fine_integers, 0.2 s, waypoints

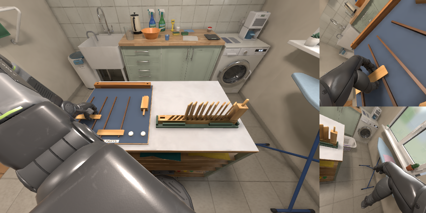R 316 -438 1194, 0 0 -100, 100 0 0, 96, tips 15 -12 123, 21 106 124, 4 106 125, -13 107 122, -28 104 102. L 133 620 876, -5 9 -99, -82 -58 -2, 30, tips 15 -23 125, 24 -67 125, 6 -68 125, -10 -40 66, -22 -39 59. Base. Head 36 48. Camera 62 46 1412, 53 39 -75, 59 -81 -1
31552,-43842,119356,22210,22218,15,9600,1497,-1208,12305,2111,10567,12423,396,10634,12532,-1253,10670,12162,-2814,10437,10222,13298,61975,87605,-27353,14136,1274,2956,1473,-2272,12465,2350,-6697,12541,627,-6759,12499,-990,-4047,6558,-2151,-3885,5944,0,0,0,6267,8365

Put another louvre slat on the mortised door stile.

31546,-43841,119358,22208,22215,19,9600,1492,-1200,12307,2112,10562,12425,393,10631,12533,-1256,10666,12164,-2816,10434,10224,13298,61979,87587,-27352,14136,1274,1205,1674,-4772,11765,2250,-5997,12341,627,-5558,12199,-990,-4047,6258,-2051,-3885,5644,10,3,1,6291,8365
